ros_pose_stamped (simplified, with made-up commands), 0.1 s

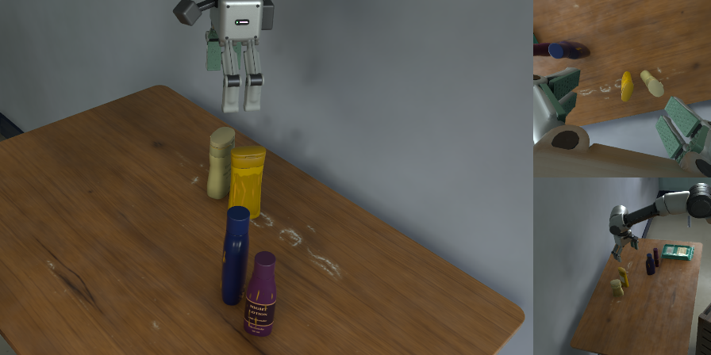R 843 226 264, 0 -1 -100, 8 100 -1, 112. Camera 595 -551 716, 30 74 -60, 94 -32 8
pose: {position: {x: 0.8432, y: 0.2258, z: 0.2638}, orientation: {x: 0.040, y: 0.999, z: -0.004, w: 0.000}}
gripper: {position: 0.1116}

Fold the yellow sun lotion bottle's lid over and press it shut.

finished: true
